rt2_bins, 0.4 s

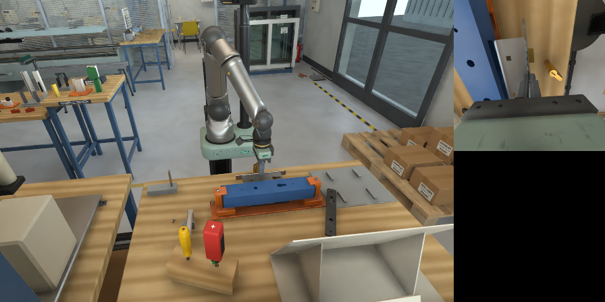R 427 131 75, 5 0 -100, -100 -1 -5, 3. Base. Camera 1236 -80 716, -83 8 -54, 12 99 -4

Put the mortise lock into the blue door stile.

0 141 128 129 128 128 128 255 128 128 128
